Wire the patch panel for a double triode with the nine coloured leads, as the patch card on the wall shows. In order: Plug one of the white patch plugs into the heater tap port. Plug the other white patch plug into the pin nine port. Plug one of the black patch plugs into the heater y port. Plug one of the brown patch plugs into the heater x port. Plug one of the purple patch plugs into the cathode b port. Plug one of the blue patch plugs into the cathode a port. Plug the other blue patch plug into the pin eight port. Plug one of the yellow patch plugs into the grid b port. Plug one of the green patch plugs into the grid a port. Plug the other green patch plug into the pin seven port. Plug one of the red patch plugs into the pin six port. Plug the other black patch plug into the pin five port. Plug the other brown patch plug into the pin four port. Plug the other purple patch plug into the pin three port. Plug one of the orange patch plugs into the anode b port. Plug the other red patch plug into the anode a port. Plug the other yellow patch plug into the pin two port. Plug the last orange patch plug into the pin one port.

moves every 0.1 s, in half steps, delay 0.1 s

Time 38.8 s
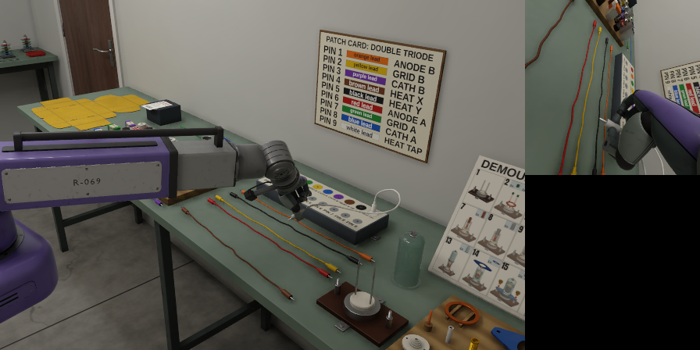C526 R521651501550587493495510599000t517537604i519559603m507533570r492528564l483531557e478600467

R510486512503520442500
R508490510501512462500
R506494506501508474500
R508496504501508476500
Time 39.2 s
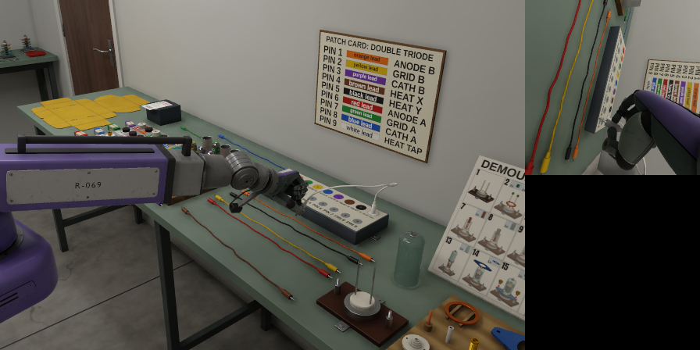C526 R525647503578561486514506599000t517537604i519559603m507533570r492528564l483531557e462607471

R508494506499508476500
R508494506498508478500
R508494506500508480500
R510494506498508480500
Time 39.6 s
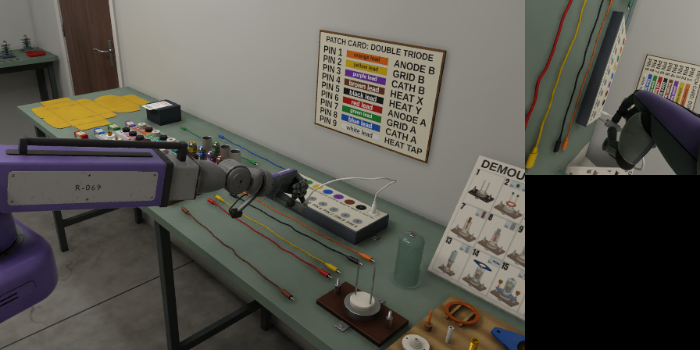C526 R527645504586548481520504598000t517537604i519559603m507533570r492528564l483531557e459611474

R514494508498506482500
R516494508498504484500
R518492508498504484500t502506497
R516492508496506484500
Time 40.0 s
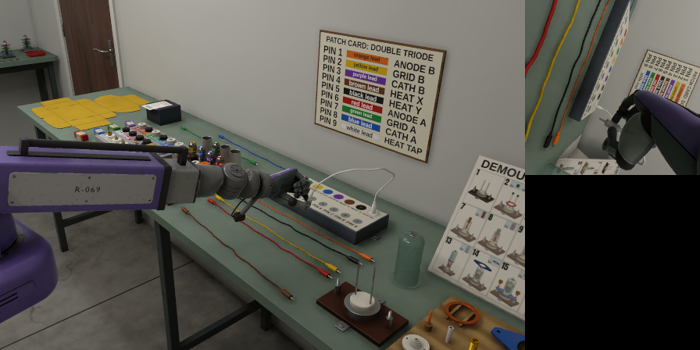C526 R529644506590537477524502597000t517537604i519559603m507533570r492528564l483531557e459615477

R516492510496506482500
R516492510498506482500
R518492508498506482500
R536490517500504484500
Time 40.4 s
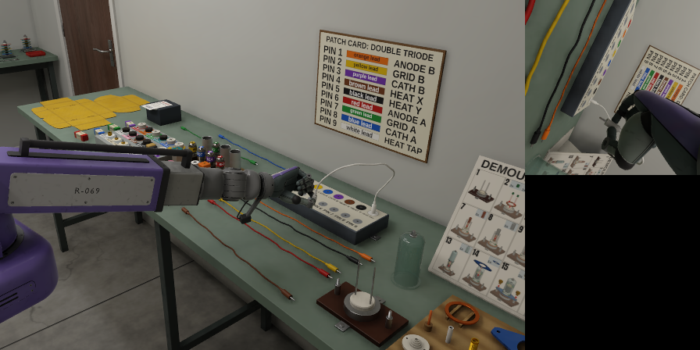C526 R533643508593526472528500596000t518537604i519559603m507533570r492528564l483531557e460619481

R569492532500504488500
R597500540502504490500
R607512542502504494500
R601526538502504496500
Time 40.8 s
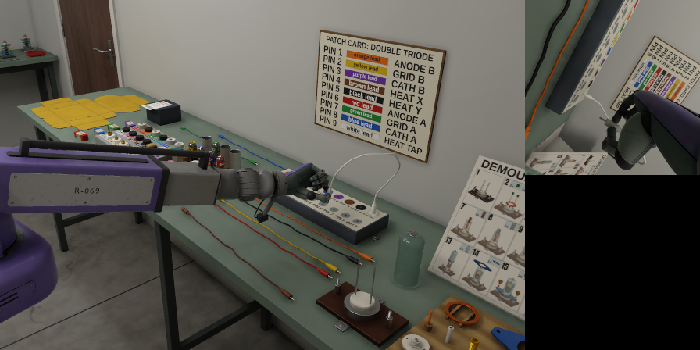C526 R545642513594518469532497595000t518537604i519559603m507533570r492528564l483531557e470622489

R587536532
R564542521
R536542511500500502500
R514532504
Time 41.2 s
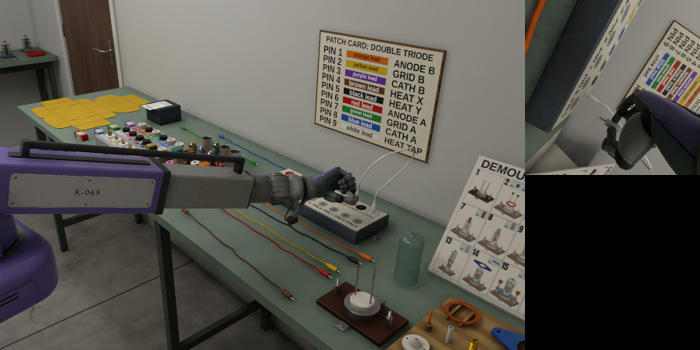C526 R563648520593516468533496594000t518537604i519559603m507533570r492528564l483531557e488630497

hold
R498502498
hold
hold
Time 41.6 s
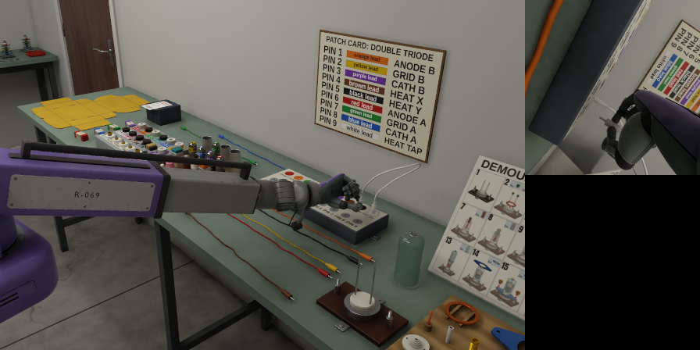C526 R565653521593517468534496594000t519537604i519559603m507533570r492528564l483531557e490633498

hold
hold
hold
hold
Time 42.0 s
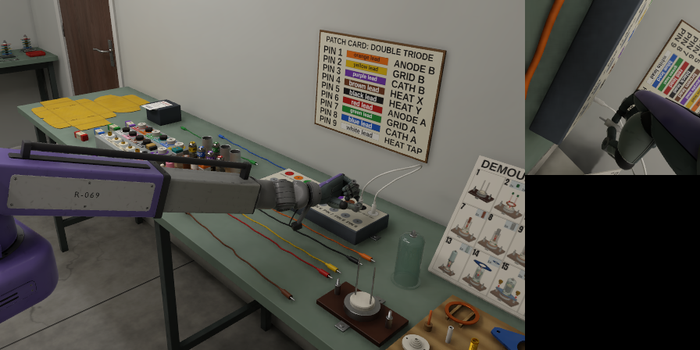C526 R565653521593517468534496594000t519537604i519559603m507533570r492528564l483531557e490633498

hold
hold
hold
R498516498
R500530496
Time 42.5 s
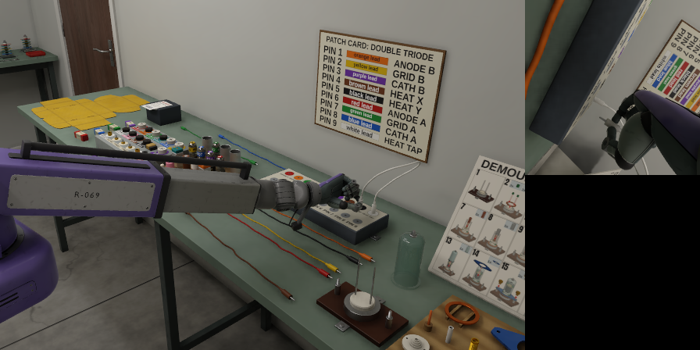C526 R565653521593517468533496594000t519537604i519559603m507533570r492528564l483531557e490633498

R500530496
R500520498
R498512498
R498508498
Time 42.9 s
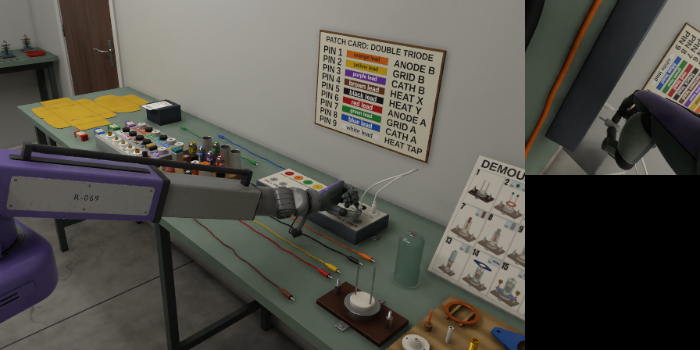C526 R565658521593517468533496594000t519537604i519559603m507533570r492528564l483531557e490638498

R498504498
R500502500
R500500500
hold
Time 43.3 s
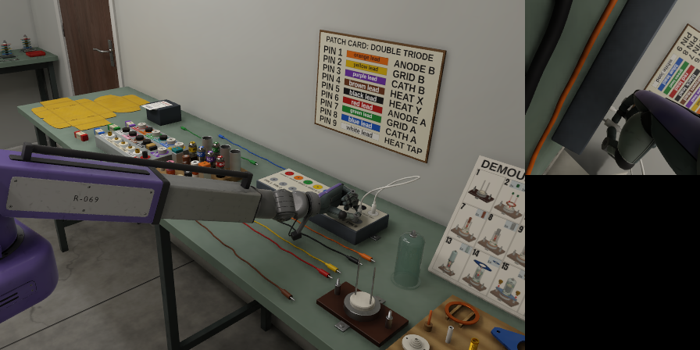C526 R565660521593517468533496594000t519537604i519559603m507533570r492528564l483531557e490640498

hold
Rt500505497i501496498
hold
hold
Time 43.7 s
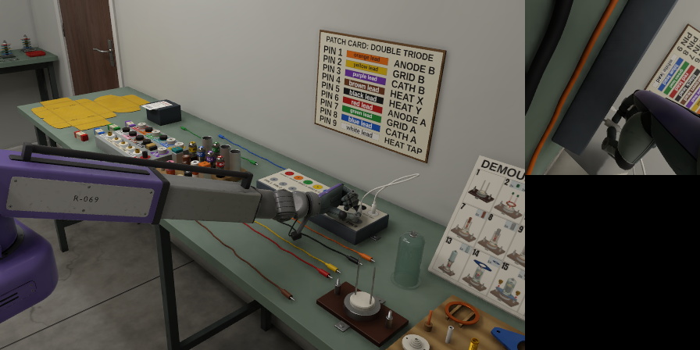C526 R565660521593517468533496594000t518537604i519559603m507533570r492528564l483531557e490640498

R498498498t501511493i502490494m500500503r499501500l501500503
R496500498t501514491i502487492m500500502r499501499l501500502
Rm500500501l501500501
R496500498t502515491i501486491m500500499
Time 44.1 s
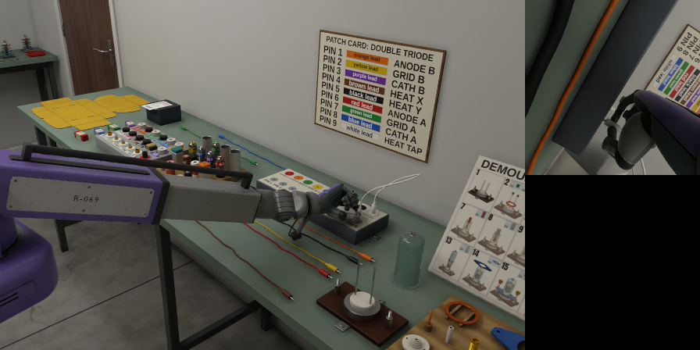C526 R565660521593517468533496594000t518538603i521559603m507533572r492529565l483531558e490640498

R496500498500500502500t502517489i502485490
R496504500500500504500i503485490m500500498r500500498
R498506500502500506500
R500508498502500508500
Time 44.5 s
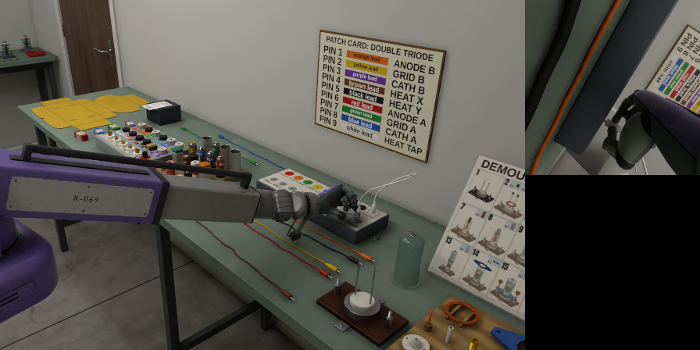C526 R564661521593518468534497594000t518538604i519558603m507533571r492529565l483531557e489640498

R500508498502500508500t504520485i504483488
R500510498504500508500t504522482i504481485
R500510498504500506500t505525480i505479483
R500512498t506527476i506477480l500501500
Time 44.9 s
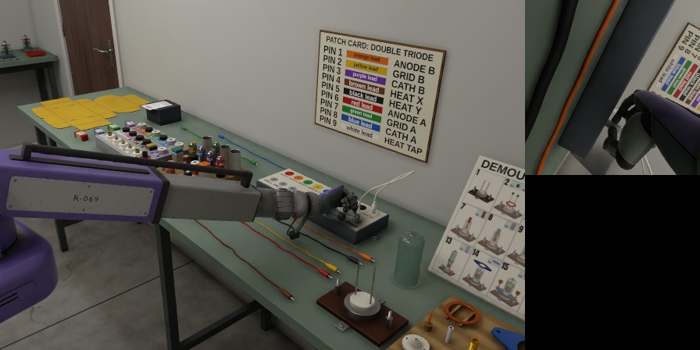C526 R564662521592524468534497594000t517538604i519557603m507533570r492529565l483531557e490639498

R500514498t506528475i506477479
R500516498
Rl501500500
hold
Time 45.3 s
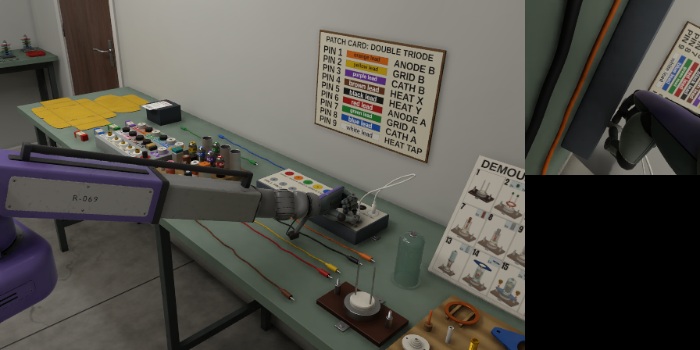C526 R564664521591526468534496594000t516539604i519557603m507533570r492529564l483532557e490640498

R500506498
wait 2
R500502498t505521483i504482487
R500500498t501507496i501494497
Rt500499500i500501500r500500501
R502500498r500500501
Rt500499500i500501500r500500499
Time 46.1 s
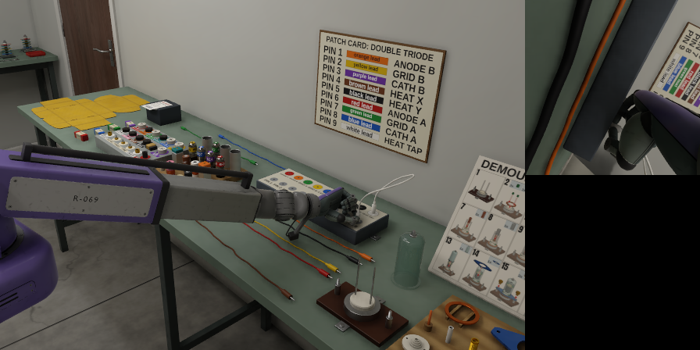C526 R564664521591526468534496594000t515538605i519559603m507533570r492529565l483531556e490640498

Rr500500499
Rt500497501i499503501
Rt501492501i499507502m500500503r500500503l500500502
R500498498t501490501i498509502m500501510l499500509
Rt502494500i499505501m500501507r499501509l500500506
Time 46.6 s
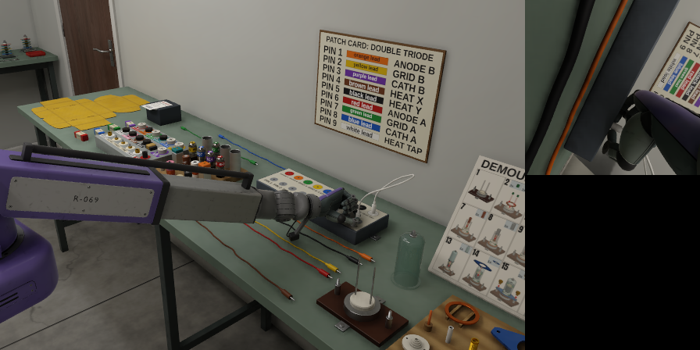C526 R564664521591526468534497594001t516532605i518564604m507533571r492529566l483531557e490640498

Rt502499498i500501500m500502510l500501509
R498494500m500502507r499501505l500501505
R488480502t500501499m500502507r500501503l499502504
R472462507502500502500i500499500m500501503r500501503l500501502
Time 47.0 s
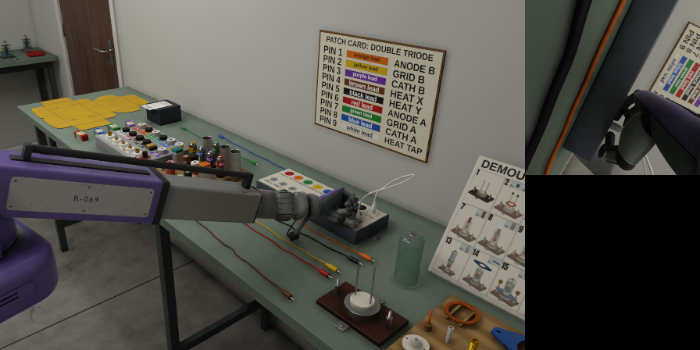C526 R564664521591525468534497594007t518529604i518567605m507535583r491530575l482532566e490640498

R443446523514500508500m500501503r500501503l500501502
R421442536526502517500l500500504
R411458542533506529500l500500503
R413478546535512539500
